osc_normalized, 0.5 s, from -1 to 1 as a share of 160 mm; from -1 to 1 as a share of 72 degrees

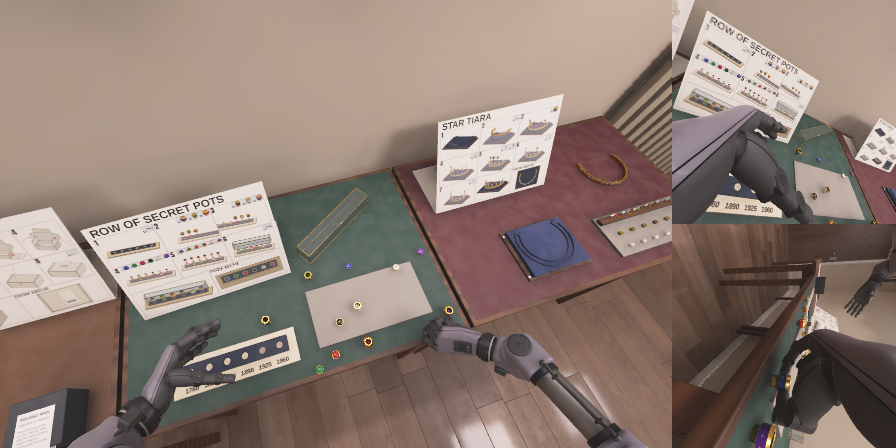R 320 -327 19, 79 0 -62, 0 100 0, 9, tips 15 29 108, 22 61 110, 5 44 65, -12 41 57, -27 39 52. L 369 170 237, 9 -90 -43, -95 -20 22, 96, tips 15 12 123, 26 -105 124, 5 -106 125, -16 -106 122, -40 -102 103. Base. Head -17 60. Camera 223 -20 877, 47 -15 -87, -30 -96 0

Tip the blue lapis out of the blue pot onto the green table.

[0.053, -0.041, 0.199, 0.024, 0.033, -0.041, 1.00, 0.000, 0.000, 0.000, 0.000, -0.006, -0.004, 0.000, 0.007, -0.009, -0.001, 0.013, -0.007, -0.001, 0.005, -0.008, 0.000, 0.000, 0.000, 0.000, 0.000, 0.000, -1.00, 0.000, 0.000, 0.000, 0.000, 0.000, 0.000, 0.000, 0.000, 0.000, 0.000, 0.000, 0.000, 0.000, 0.000, 0.000, 0.000, 0.000, 0.000, 0.000, 0.000]
